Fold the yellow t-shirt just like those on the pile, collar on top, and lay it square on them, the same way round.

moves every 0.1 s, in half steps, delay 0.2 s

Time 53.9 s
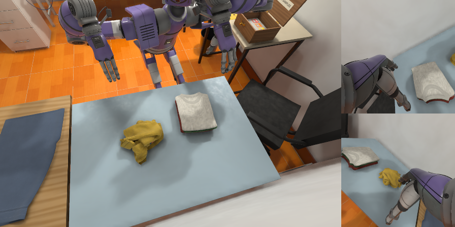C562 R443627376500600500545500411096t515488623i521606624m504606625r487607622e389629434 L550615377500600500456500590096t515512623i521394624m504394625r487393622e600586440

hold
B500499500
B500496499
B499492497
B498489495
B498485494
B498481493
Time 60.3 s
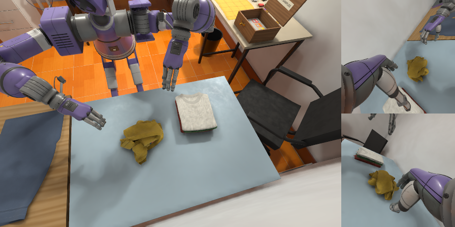C562 R431654324530595491589469467055t515514625i521583625m504585625r488586622e332621369 L506618360500600500531500595096t515512623i521394624m504394625r487393622e545611437

R520506489 L516500504
hold
hold
hold
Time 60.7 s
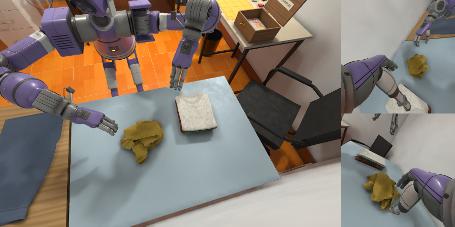C562 R439656320532594491591466475060t515509625i521584626m504585625r488585622e337622365 L512619361499600500535500594096t515512623i521394624m504394625r487393622e545613439

R504508499499498496500t500502500i500499500m500499500r500499500
R509516497499496493500t500507500i500496500m500498500r500498500e501510499
R514526494497496489500t500502500i500499500m500499500e507510496
R520532495497494486500t501509499i500494499m500496499r500497500e507520496
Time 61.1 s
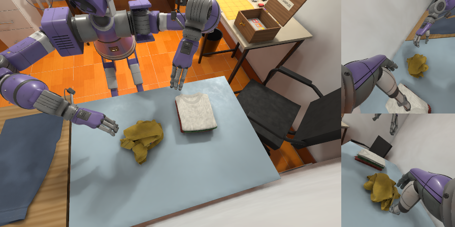C562 R440658320535593491590464476057t515511625i521583626m504584625r488584622e337623365 L512619361499600500535500594096t515512623i521394624m504394625r487393622e545613439

R523538495496494484500t500499500i500499500m500498500e507530496
R521538493496494484500t500499500i500499500m500498500r500498500e511538494
R523536495497494483500t500498500m500499500r500498500e514542494
R524534496496494484500m500498500e511542497
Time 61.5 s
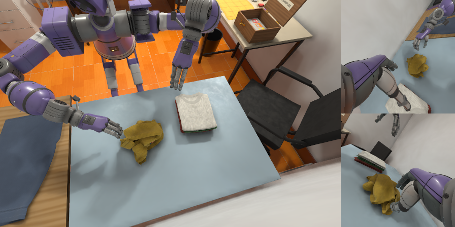C562 R445666319545589490586454481051t515514625i521580625m504581625r488581622e339629364 L512619361499600500535500594096t515512623i521394624m504394625r487393622e545612439

R523536497497496489500t500504500i500498500m500499500e517536495
R524536496t499500500i500499500e521526493
R524534496t500499500e523520492
R524534496499500499500e523518492
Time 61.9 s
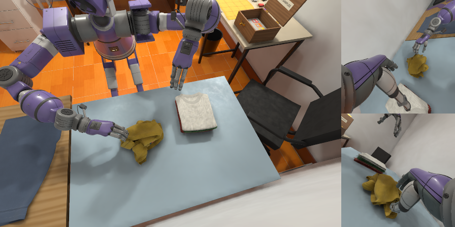C562 R451673318553584490583446484048t515516624i521579625m504580625r488580622e343636363 L511619361500600500535500594096t515512623i521394624m504394625r487393622e545612439

R521528499t500499500e523512492
R516518499e517506495
R507510499e510502496
hold
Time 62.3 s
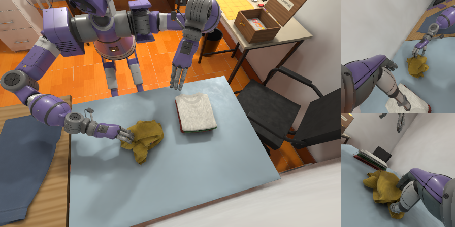C562 R455679317554584490582445485050t515514624i521579625m504580625r488580622e347639361 L511619361499600500535500594096t515512623i521394624m504394625r487393622e545612439

hold
hold
R504500501t500503500i500497500m500498500r500497500
R507502501t500508500i500492500m500493500r500492500
R506502500t500512500i500488500m500488500r500488500
